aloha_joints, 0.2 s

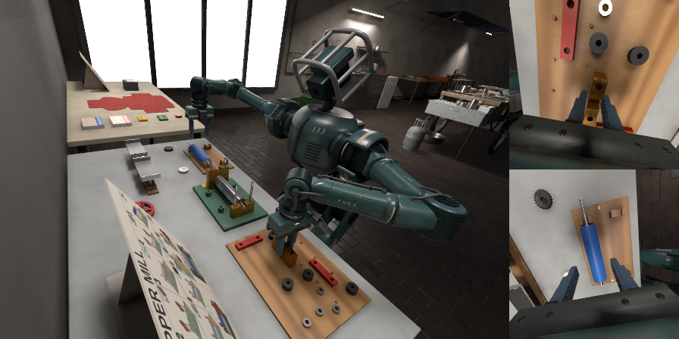R joints 133 72 -117 110 -75 99 -55, 391 -365 125, 1 -1 -100, -100 0 -1, 58. L joints 96 62 -92 113 94 -92 138, 413 276 30, -2 0 -100, 100 -5 -2, 26. Torso joints 266. Base. Camera 790 593 522, -53 -70 -48, -82 56 11
[1.676, 1.086, -1.614, 1.969, 1.647, -1.612, 2.405, 0.24, 2.315, 1.263, -2.048, 1.912, -1.301, 1.724, -0.954, 0.53, 0.266, 0.000, 0.000, 0.000]

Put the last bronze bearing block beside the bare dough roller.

[1.675, 1.085, -1.614, 1.968, 1.647, -1.612, 2.405, 0.00, 2.315, 1.263, -2.048, 1.912, -1.301, 1.724, -0.954, 0.53, 0.266, 0.000, 0.000, 0.000]
